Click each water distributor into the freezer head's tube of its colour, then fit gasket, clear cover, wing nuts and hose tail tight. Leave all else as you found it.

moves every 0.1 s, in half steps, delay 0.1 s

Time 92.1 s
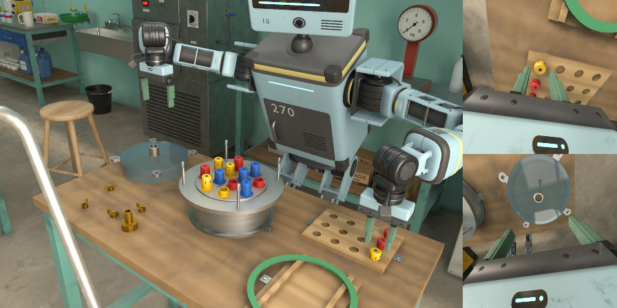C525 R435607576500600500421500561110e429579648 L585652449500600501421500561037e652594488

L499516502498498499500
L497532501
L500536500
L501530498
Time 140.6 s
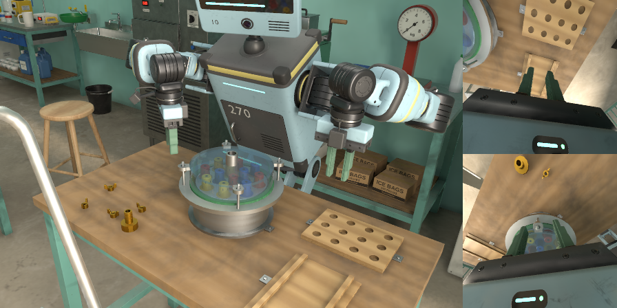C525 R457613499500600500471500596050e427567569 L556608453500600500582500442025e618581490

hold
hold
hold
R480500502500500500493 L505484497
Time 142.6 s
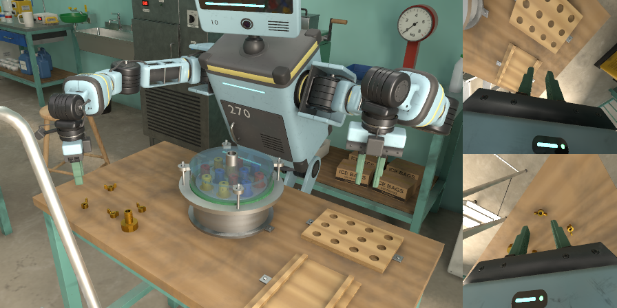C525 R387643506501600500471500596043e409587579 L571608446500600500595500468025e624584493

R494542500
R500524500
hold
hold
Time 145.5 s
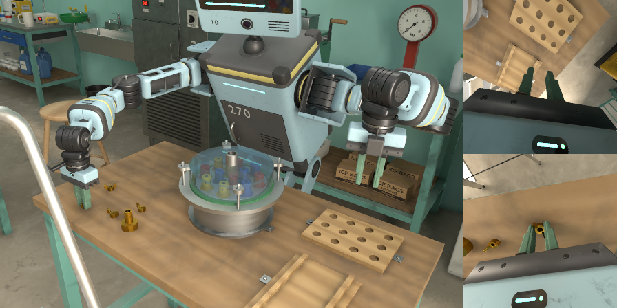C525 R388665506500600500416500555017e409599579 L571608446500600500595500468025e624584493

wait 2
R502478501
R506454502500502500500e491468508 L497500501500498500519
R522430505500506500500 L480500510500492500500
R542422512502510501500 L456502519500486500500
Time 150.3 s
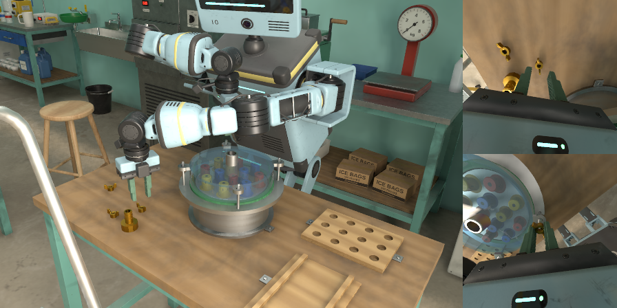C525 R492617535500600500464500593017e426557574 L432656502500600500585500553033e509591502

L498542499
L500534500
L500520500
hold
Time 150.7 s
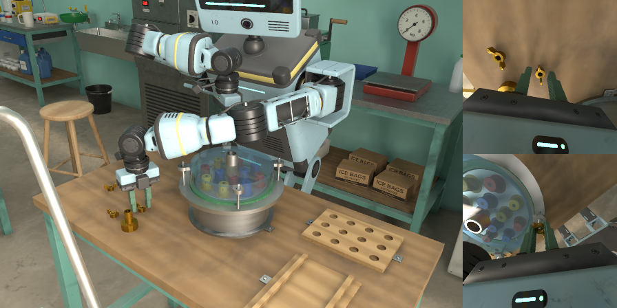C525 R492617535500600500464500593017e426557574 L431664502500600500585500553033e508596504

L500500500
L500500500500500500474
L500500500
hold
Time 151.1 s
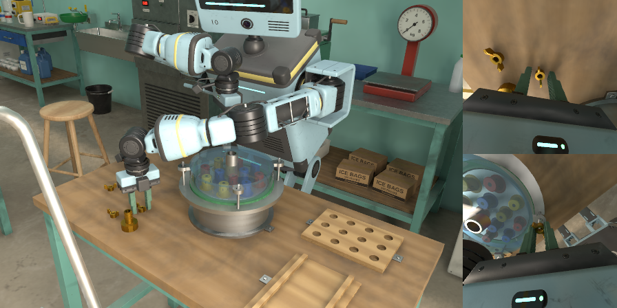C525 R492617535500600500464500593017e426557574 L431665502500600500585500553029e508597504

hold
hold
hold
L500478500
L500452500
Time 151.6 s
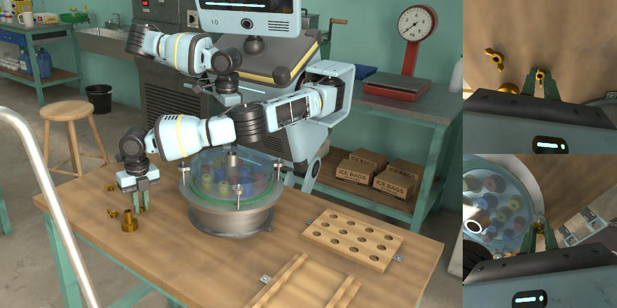C525 R492617535500600500464500593017e426557574 L431665502500600500585500553017e508597504

L500424500e504450495
L499406502
L500392500
L500390500
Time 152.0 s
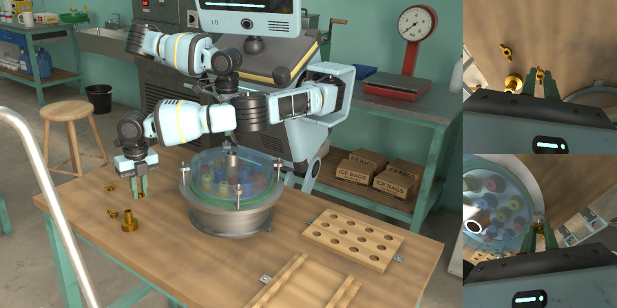C525 R492617535500600500464499593017e426557574 L431650503500600500585500553017e508587503

L500390500
L500392500
L504398499
L512410495500498500500
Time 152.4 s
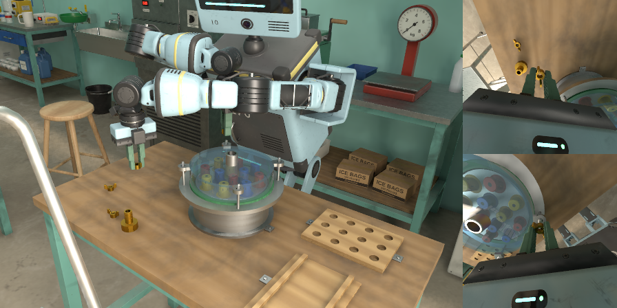C525 R492617535500600500464500593017e426557574 L431627502500600500584500554017e509575505

L535442482500494500500
L563472468500488500500
L586490456500484500500
L597498454500484500500
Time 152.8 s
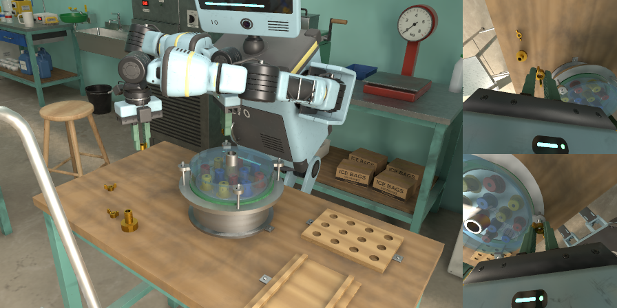C525 R492617535500600500464500593017e426557574 L439613499500600500582500557017e516568500

L600500452500484500500
L600500452501484498500
L600500452503484499500
L600502452503484499500
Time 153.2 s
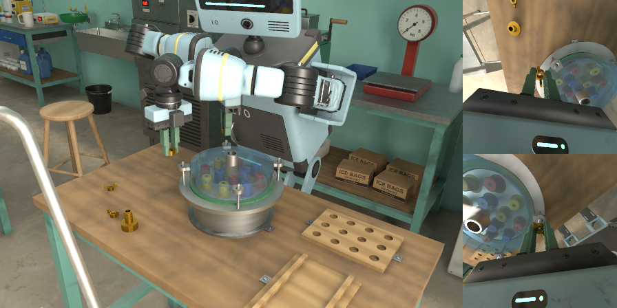C525 R492617535500600500464500593017e426557574 L460613489499600499574501567017e537566486

L600502450501484498500
L600500450501486498500e595498478
L598498452500486500500
L592500456500484500500
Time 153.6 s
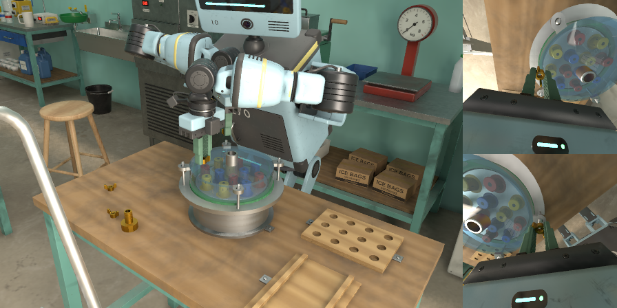C525 R492617535500600500464500593017e426557574 L482613478500600500566500575017e559566479

L577506464501484498500
L555506472500484500500
L533512481498484499500
L518518491500486500500
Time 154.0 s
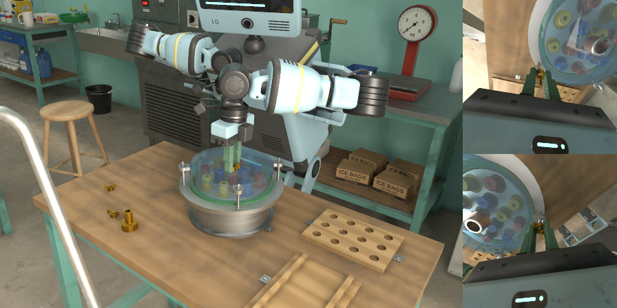C525 R492617535500600500464500593017e426557574 L498614470500600500557500582017e575568478

L508516496501492498500
hold
hold
hold
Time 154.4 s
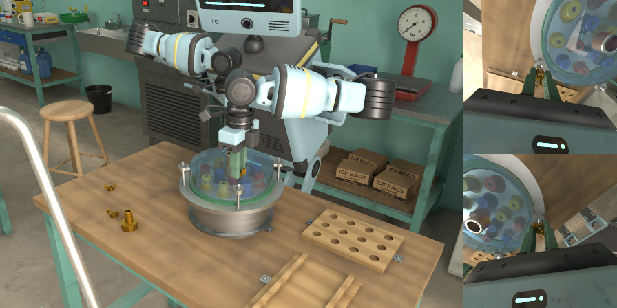C525 R492617535500600500464500593017e426557574 L501617469500600500551500586017e577570477

hold
R500512500 L500510500
R500526500498500499500 L503520499499500502500
R502528501 L505524497
R502520501 L503520497
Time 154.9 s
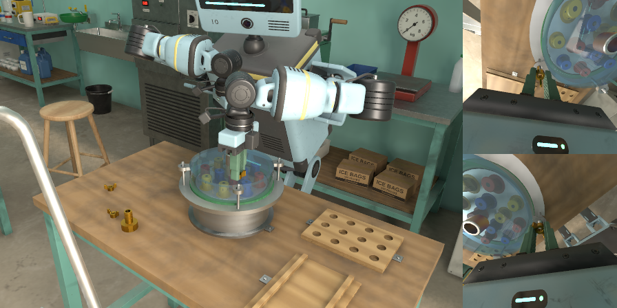C525 R492619535500600500464500593017e426558573 L501619469500600500551500586017e578571477

R500518500 L501516498
R500516500 L500514500
R500510500 L500514500
L500514500
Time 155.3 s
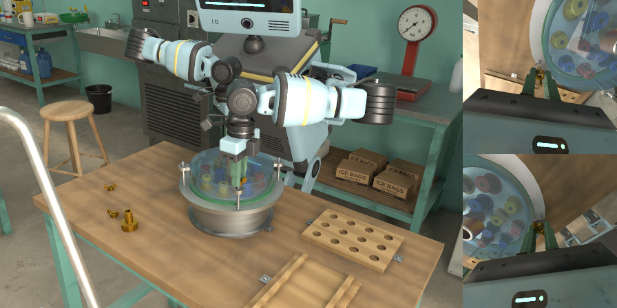C525 R492623535500600500464500593017e426560572 L501622469500600500551501586017e579572477

hold
L500504500
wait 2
R501504498501516498500e503490503 L500502500500516500500
R501502498501536498500 L499502502500536500500
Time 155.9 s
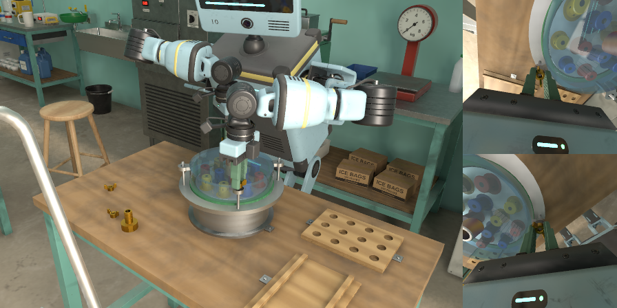C525 R492623535500600500464500593017e426560572 L501624469500600500551501586017e579573477

R501502498500554500500 L498500499500568500500e498502499
R501502498500566500500 L498500499500596500500
R501502498500574500500 L498500499499610502500
R501502498500576500500 L498500499497612501500e498504499
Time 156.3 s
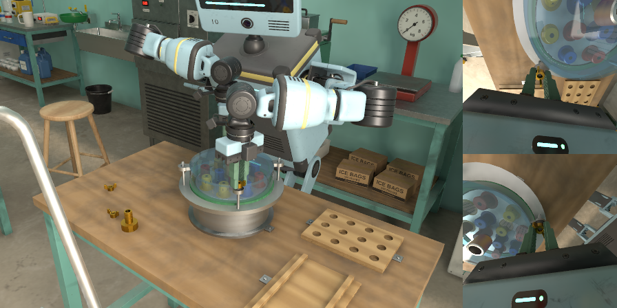C525 R492623535500600500500500600017e427557574 L501624469500600500584500554017e578574476

R501500498500574500500e512476508 L496500499497612501500
R501500498500574500500 L496500499499612502500
R501500498500574500500 L496500499499612502500
R499500497500574500500 L494500500499610504500
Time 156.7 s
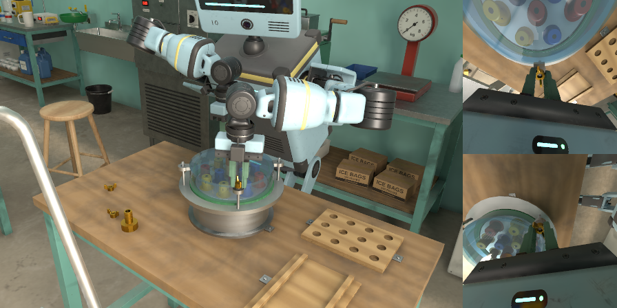C525 R492623535500600500552500585017e429552575 L502624469500600500597500474017e578575476

R499500497500574500500 L494500500499610504500
R499500496500574500500e518470510 L494500500499612504500e498504499
R499500496500574500500 L494500500499612504500
R499500496498574499500 L493500502499612504500
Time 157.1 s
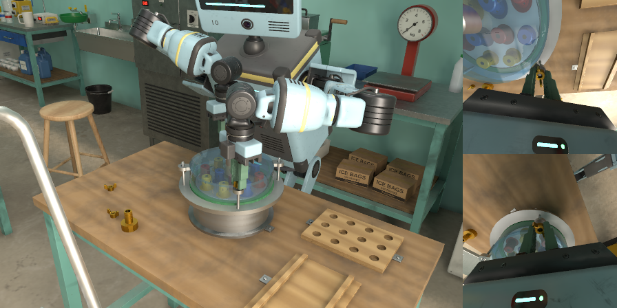C525 R492623536500600500589500546017e432547577 L502624469501600500547500412017e578577476

R499500497498574499500e509486505 L493500502499612502500
R497500497500576500500e504496501 L492500504499612502500
R497500497500576500500e498502499 L492500504499612502500
R497500497498574499500e498502499 L492500504499612502500
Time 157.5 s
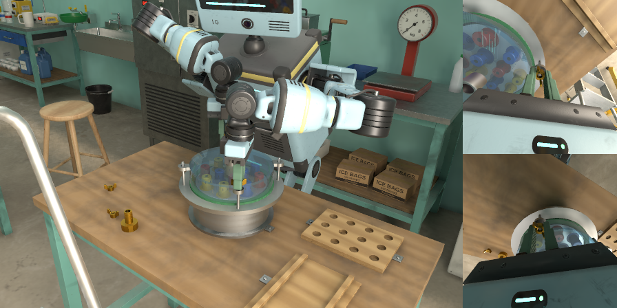C525 R492624536500600500600500493017e434543578 L502624469501600500466500406017e578579475

R497500497498574499500 L494500504499612502500
R497500497500574500500e500500500 L494500504499612502500
R497500497500574500500 L494500504499612502500
R497500497500574500500e500500500 L496500505499612502500e502502501
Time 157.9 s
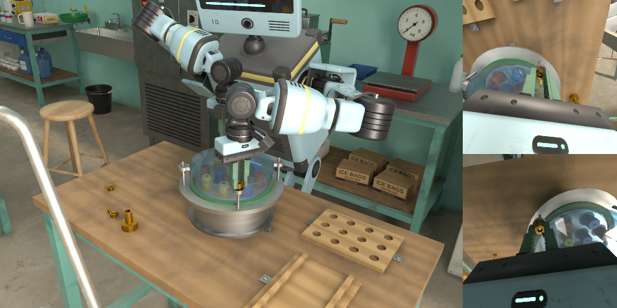C525 R492624536500600500582500442017e434543578 L502624469501600500408500461017e577580475

R497500497499574502500e501502498 L496500505501612503500
R496500499500574500500e496504499 L496500505501612503500
R496500499500576500500e498502499 L498500506499612502500
R496500499499576502500 L498498506499612502500
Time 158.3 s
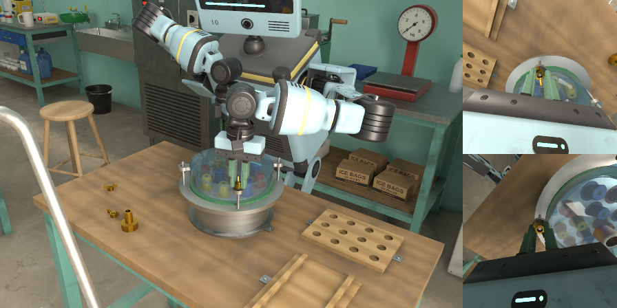C525 R492624536501600500540500408017e434543578 L501624469500600499409500541017e578581475

R496500499499574502500 L499498504500612500500
R496500499500568500534 L499500504500604500534
R496500499500544500500 L499500504500566500500
L499500502500524500500
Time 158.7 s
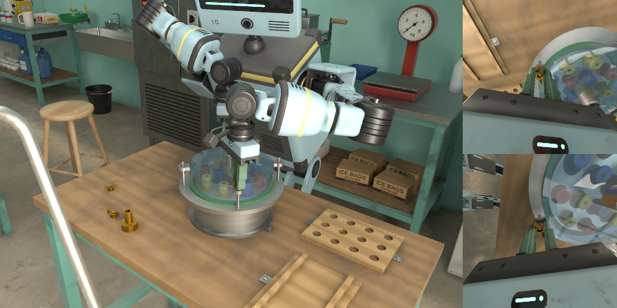C525 R492624535501600500487500401019e436540580 L501624469500600500467500594025e577583475

hold
hold
hold
hold
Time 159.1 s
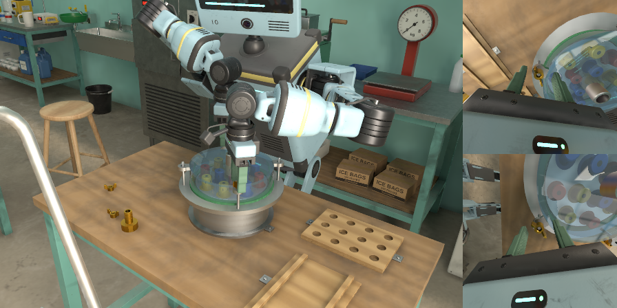C525 R492624535501600500480500402051e437539580 L501624469500600500477500597051e577583475

hold
R500500500500458500500 L500500500500460500500e502494501
R500500500499414502500 L500500500500420500500
R500500500500396500500 L500500500502404501500
R500500500500396500500 L498498499502402501500e504494501
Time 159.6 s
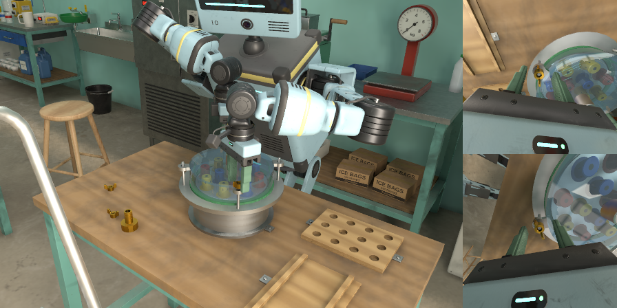C525 R492624535500600500521500402051e434543579 L501624469500600500443500582051e578583475

R500500500500396500500 L500500500503402499500
R499500502500396500500 L500500500503404499500
R499502502500396500500 L500502500500404500500e504492501
R500500500498396499500 L501500498500402500500
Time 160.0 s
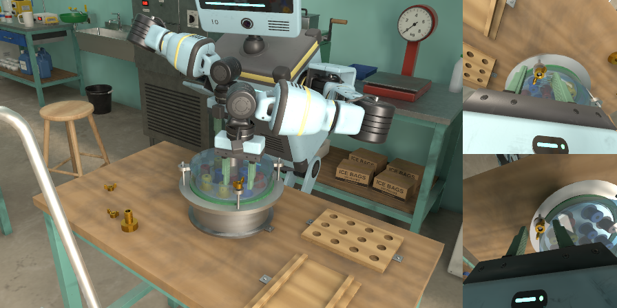C525 R492624535500600500583500445051e429551576 L501624469500600500403500523051e578582475

R500500500498396499500 L500498500502402501500
R500500500499396502500e490528491 L500500500502402501500
R500500500499394502500 L500500500500402500500
R502500501500394500500 L500500500501404498500e497488501
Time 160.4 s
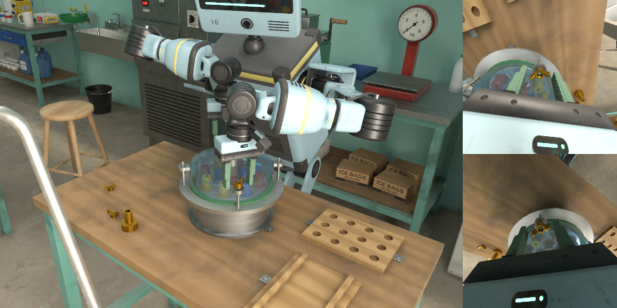C525 R492623535500600500598500519051e426558573 L501624469499600500412499452051e578581475

R500502500500396500500 L500500500503404499500
R500502500500396500500e491524495 L498500499502402501500
R500500500500396500500 L501500498502402501500
R500498500500396500500 L500500500500404500500
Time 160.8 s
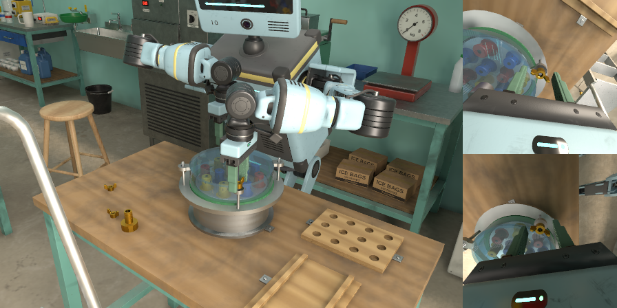C525 R492624535500600500556500583051e425564572 L501624469500600500466500406051e578579475

R500500500500396500500 L500500500500402500500e502490501
R500502500500396500500 L498500499500402500500
R500500500498394499500 L500498500502402501500
R502500501500394500500e497520495 L500502500502404501500
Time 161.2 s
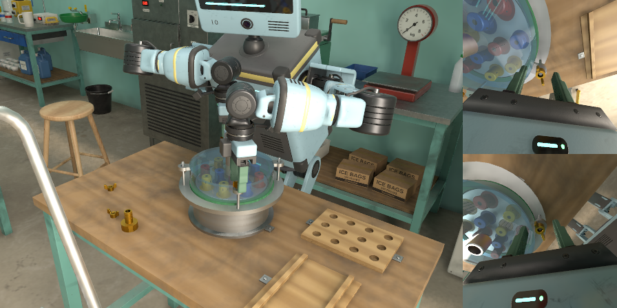C525 R492624535500600500482500598051e424570570 L501624469499600500537500407051e578577476

R500500500500396500500 L500500500503404499500
R500500500500396500500 L500500500503402499500
R500500500500396500500 L500500500501402498500e501490503
R500500500500396500500 L500500500500404500500
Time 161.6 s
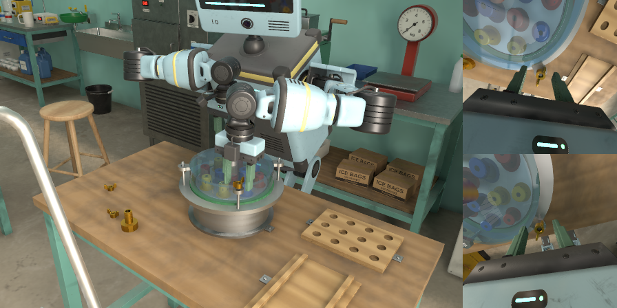C525 R492624535500600500418500557051e423575569 L501624469500600500589501455051e578577476

R502500501500396500500e501512496 L500500500500404500500
R500500500500394500500 L500500500502402501500
R500500500498394499500 L498498499502402501500
R500502500498402499500 L500500500501410498500e501490503
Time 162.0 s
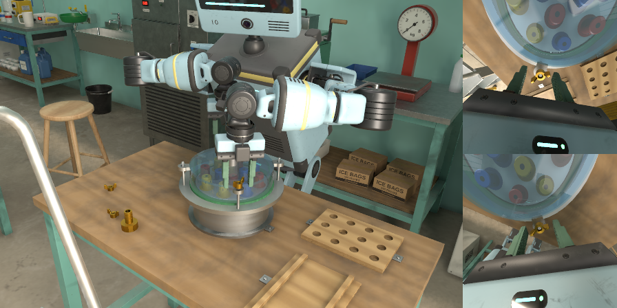C525 R492623535500600500402500482051e423578568 L501624469499600500597501525051e578575476

R500500500500440500500 L500500500501444498500
R500500500500478500500 L500500500500478500500
hold
R500500500500500500460 L500500500500500500460
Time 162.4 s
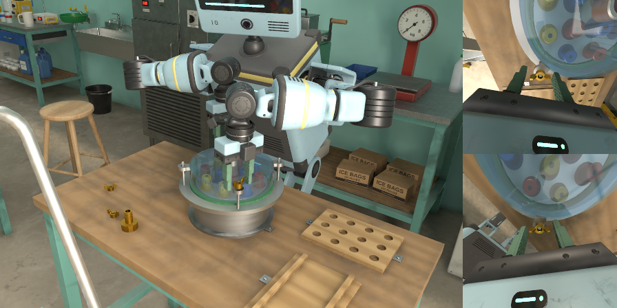C525 R492624535501600500415500448051e423581567 L501624469500600500582501557051e578574476

R500500500500500500460 L500500500500502500460
R500500500500500500462 L500500500500502500464
hold
R500500500500508500500 L499500497500506500500
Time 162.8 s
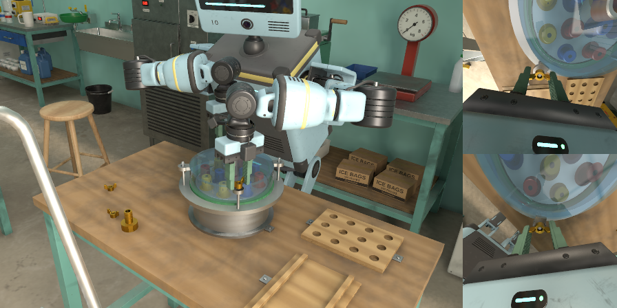C525 R492624535500600500415500448036e423581567 L501624469500600500583500556036e578574477

R500500500500546500500 L499500497500536500500
R500500500502586501500 L499500497499570502500
R500500500502604501500e498476506 L499500497499586502500
R498500499500608500500 L499500497497590501500
